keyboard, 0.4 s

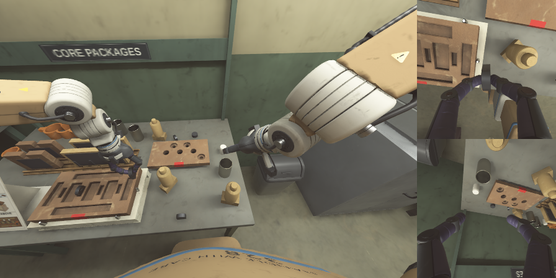R 102 356 292, -19 82 54, -94 0 -34, 70, tips 0 -44 146, 0 43 146. L -293 469 268, 1 100 1, 96 -1 26, 7, tips 0 12 145, 0 -12 146. Base. Camera 688, 0 74 68, 100 0 0

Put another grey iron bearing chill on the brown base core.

L> a81 f45 s14 e8 x7
